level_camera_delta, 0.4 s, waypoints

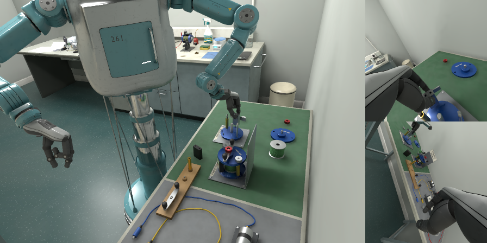R -397 447 530, -3 94 -34, 100 0 -9, 12, tips 15 28 124, 15 65 126, 7 44 74. L 187 563 914, 26 94 -21, -64 0 -77, 5, tips 16 -32 124, 16 -57 125, 6 -45 63. Base. Camera 656, -5 53 84, 100 9 0

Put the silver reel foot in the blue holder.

R500501500t500500500i500500500m500499499 L501504500505500499495t502487496i502512495m500500500 B500500500
